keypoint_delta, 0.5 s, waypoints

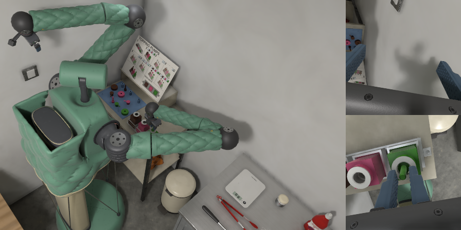R 103 1556 1182, 12 99 12, 69 0 -72, 19. L -548 964 1192, -19 83 53, -68 -50 54, 110. Base. Camera 1713, 11 76 64, 99 -15 0

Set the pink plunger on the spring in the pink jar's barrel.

R491472501500501500500501500 L500500500500500500501500500 B500500500
